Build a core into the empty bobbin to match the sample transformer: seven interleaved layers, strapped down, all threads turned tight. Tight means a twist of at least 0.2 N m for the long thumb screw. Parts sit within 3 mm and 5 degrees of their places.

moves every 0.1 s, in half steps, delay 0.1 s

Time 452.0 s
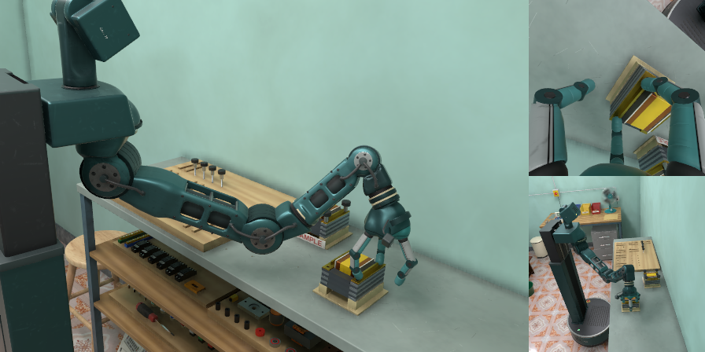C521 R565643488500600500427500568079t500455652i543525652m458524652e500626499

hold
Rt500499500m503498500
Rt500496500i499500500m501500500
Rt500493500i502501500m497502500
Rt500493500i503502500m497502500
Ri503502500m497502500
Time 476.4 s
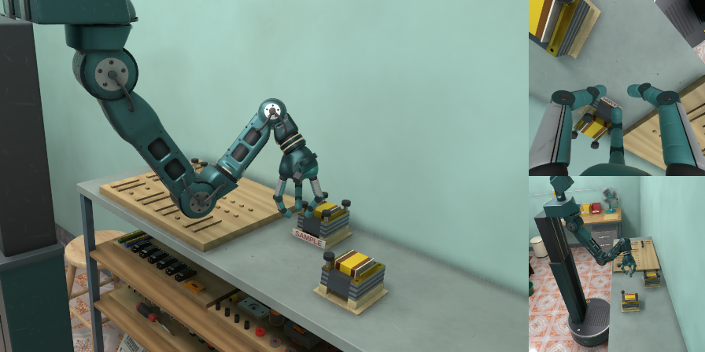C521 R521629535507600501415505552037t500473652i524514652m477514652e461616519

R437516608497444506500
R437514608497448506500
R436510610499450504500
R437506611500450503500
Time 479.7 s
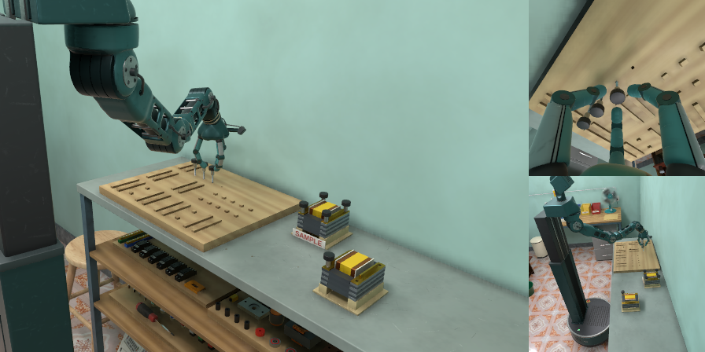C521 R461643643499600500452500412037t500473652i524514652m477514652e437595564

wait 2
R500500500
hold
Rt500502500i498499500m502499500
Rt500505500i496498500m504498500
Ri496498500
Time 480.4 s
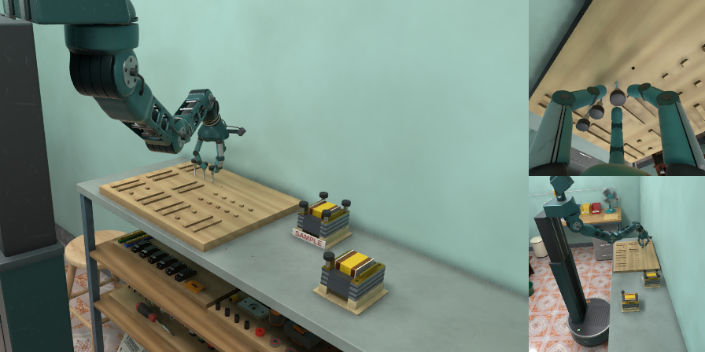C521 R461644643500600500452500412035t500474652i523513652m477513652e437595563

Rt500504500i496497500m504498500
Rt500504500i496497500m504498500
Rt500504500i496497500m504498500
Rt500504500i496497500m504497500
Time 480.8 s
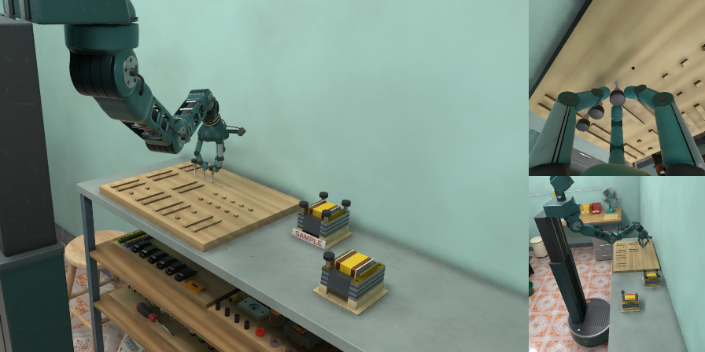C521 R461644643500600500452500412024t500480652i518510653m482511653e437595563

Rt500504500i495497500m505497500
Rt500502499i496498498m504498498
Rt500508496i489494494m511494494
Rt500513493i482490489m518490489
Rt500514492i481489488m519489488
Rt500514493m518489489
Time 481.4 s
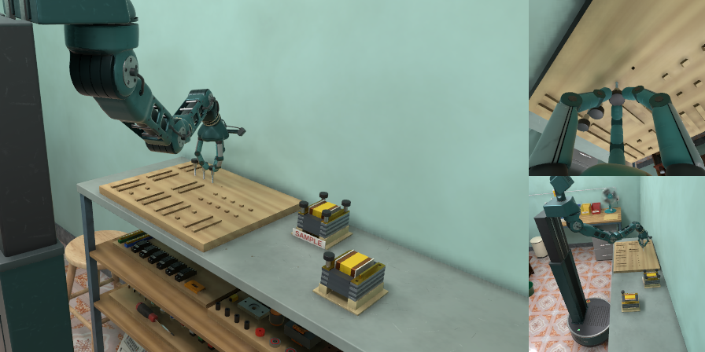C521 R461644643500600500452500412019t500483652i515509652m484509652e437595563

Ri482490489
Rt500513494
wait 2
R500494500
R500486500
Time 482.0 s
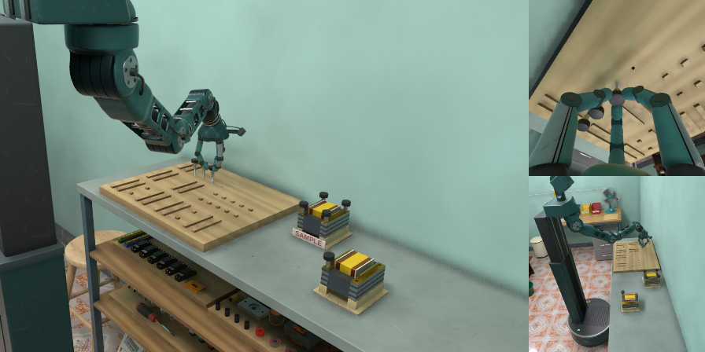C521 R461644643500600500452500412018t500483651i515509652m484509652e437595563

R500474500
R501464499
R503458494
R507456487500502500500
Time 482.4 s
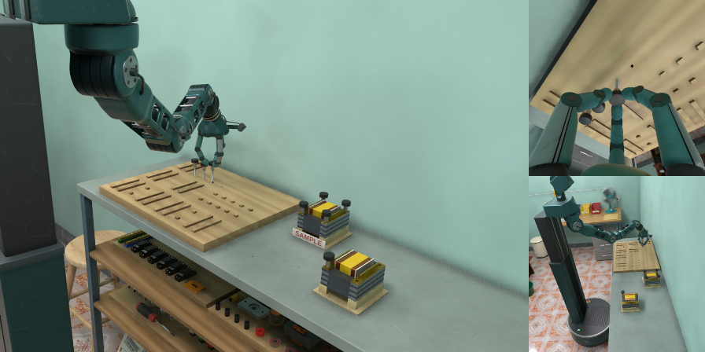C521 R461639643500600501452500412018t500483651i515509652m484509652e438594564

R517460470499504499500
R531466449499508499500
R543476425500512500500
R553480408499516501500
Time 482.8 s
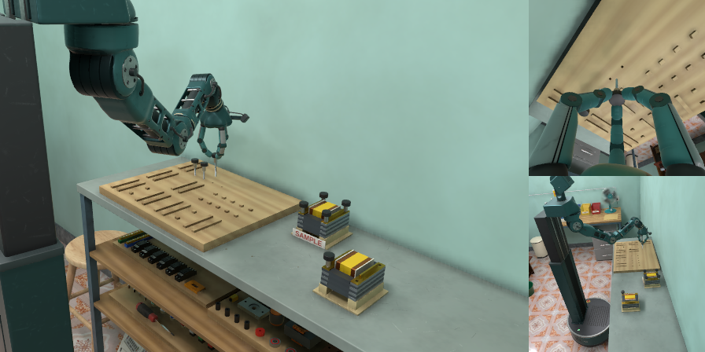C521 R465630637500600501449501414018t500483651i515509652m484509652e439597562

R559484396499520501500
R560484395499522501500
R560486395497522500500
R561488396497524500500
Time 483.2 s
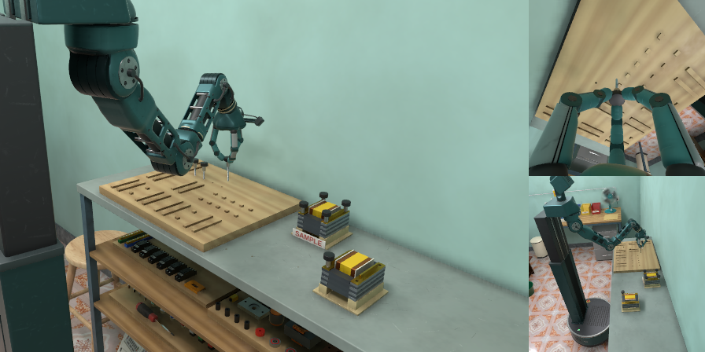C521 R477626616500600501438501422018t500483651i515509652m484509652e444606551

R561490396499528499500
R563492394499532499500
R561498393499534501500
R561502393499534501500
